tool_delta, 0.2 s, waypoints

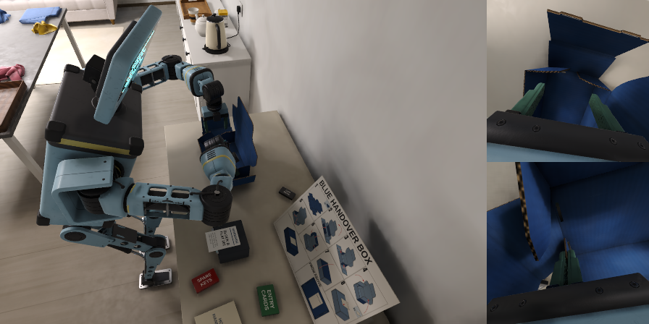R -5 946 774, 39 91 13, -30 0 95, 3. L -106 870 980, 1 100 0, 95 -1 31, 81. Base. Camera 997, 2 75 66, 100 -3 0

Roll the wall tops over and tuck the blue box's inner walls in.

R501500503500501500503 L516503506501500500500 B500500500
